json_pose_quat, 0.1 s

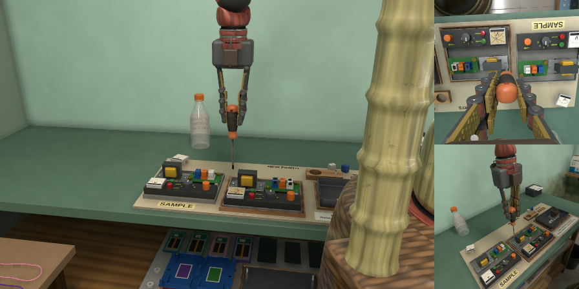R 584 171 1097, 0 0 -100, 38 92 0, 26. Base. Camera -277 392 1375, 91 -19 -37, -21 -98 -1
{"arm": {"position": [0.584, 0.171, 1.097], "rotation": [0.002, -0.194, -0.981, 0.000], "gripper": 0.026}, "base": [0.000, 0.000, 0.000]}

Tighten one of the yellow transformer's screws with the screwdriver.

{"arm": {"position": [0.584, 0.171, 1.098], "gripper": 0.016}}
